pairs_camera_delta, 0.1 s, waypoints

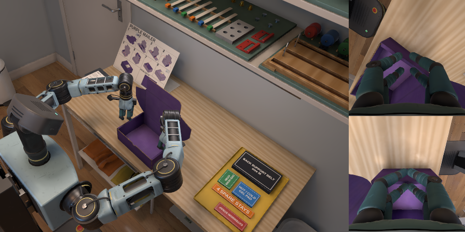R -32 157 1423, -8 68 73, -70 48 -53, 0, tips 18 -6 130, 19 7 131, -19 8 131, -19 -4 131. L -238 0 1525, -8 69 72, 11 -71 69, 12, tips 19 12 131, 19 -16 131, -19 -13 131, -19 15 131. Base. Camera 2031, 8 -68 -73

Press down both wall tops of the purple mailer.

R: position x=+0 y=+0 z=+0 rotation rx=+0.2 ry=-0.4 rz=-0.7 thumb thumb_x=+0 thumb_y=+3 thumb_z=-1 index index_x=+0 index_y=-4 index_z=-2 middle middle_x=+0 middle_y=-4 middle_z=-2 ring ring_x=+0 ring_y=+4 ring_z=-2 | L: position x=+3 y=-6 z=+7 rotation rx=-1.9 ry=+15.6 rz=+16.1 grip=-8 thumb thumb_x=+0 thumb_y=-5 thumb_z=+0 index index_x=+0 index_y=+4 index_z=+0 middle middle_x=+0 middle_y=+5 middle_z=+0 ring ring_x=+0 ring_y=-4 ring_z=+0 | base forward=+0 left=+0 turn_left=+0.0
